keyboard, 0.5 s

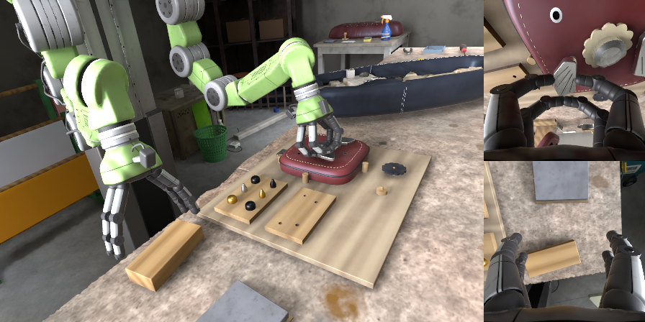R -194 337 431, 19 94 -27, -69 -7 -72, 126, tips 18 -74 147, 18 74 147, -18 74 147, -18 -74 147. L 169 391 726, 22 93 -29, 80 0 60, 26, tips 19 21 131, 18 -21 131, -18 -6 130, -18 5 130. Base. Camera 472, -6 47 88, 99 12 0

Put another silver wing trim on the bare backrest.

L> d1 f11 w2 q1 x15
